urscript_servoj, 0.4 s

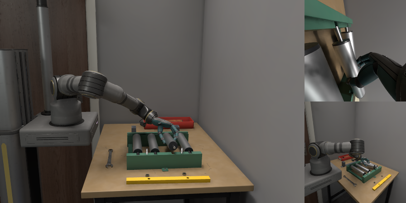R joints 61 79 67 124 25 -81 -110, 515 -83 74, 18 -62 -77, 98 3 20, 31, tips 13 17 105, 20 60 105, 5 61 105. Torso joints 578. Base. Camera 343 -1092 465, 9 97 -21, 100 -9 1
servoj([1.0681, 1.3710, 1.1704, 2.1674, 0.4395, -1.4182, -1.9224])
rq_move(157)
set_thumb([0.013, 0.017, 0.105])
set_index([0.020, 0.060, 0.105])
set_middle([0.005, 0.061, 0.105])
set_torso([0.578])
set_base([0.000, 0.000, 0.0000])

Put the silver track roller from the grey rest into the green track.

servoj([1.0549, 1.3798, 1.1566, 2.1615, 0.4293, -1.4222, -1.9110])
rq_move(203)
set_thumb([0.014, 0.046, 0.095])
set_index([0.018, 0.045, 0.101])
set_middle([0.005, 0.046, 0.100])
